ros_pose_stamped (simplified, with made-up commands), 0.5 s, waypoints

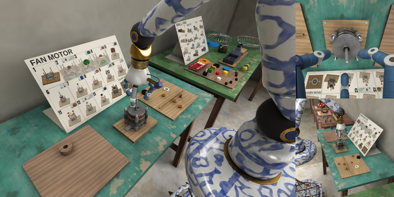R 469 135 135, 5 2 -100, 33 94 3, 62, tips 0 -39 141, 34 20 142, -34 19 141. Base. Camera 65 449 542, 58 -54 -62, -63 -77 8
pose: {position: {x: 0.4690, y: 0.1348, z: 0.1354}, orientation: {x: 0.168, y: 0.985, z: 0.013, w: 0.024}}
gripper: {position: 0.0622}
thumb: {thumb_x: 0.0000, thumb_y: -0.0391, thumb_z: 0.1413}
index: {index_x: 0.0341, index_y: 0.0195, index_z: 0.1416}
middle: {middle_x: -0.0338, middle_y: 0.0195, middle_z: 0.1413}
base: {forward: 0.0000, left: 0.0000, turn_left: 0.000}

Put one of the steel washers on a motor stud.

pose: {position: {x: 0.5166, y: 0.0588, z: 0.1634}, orientation: {x: 0.167, y: 0.986, z: 0.009, w: 0.018}}
gripper: {position: 0.0318}
thumb: {thumb_x: 0.0000, thumb_y: -0.0271, thumb_z: 0.1323}
index: {index_x: 0.0198, index_y: 0.0112, index_z: 0.1330}
middle: {middle_x: -0.0204, middle_y: 0.0111, middle_z: 0.1328}
base: {forward: -0.0001, left: 0.0000, turn_left: 0.000}
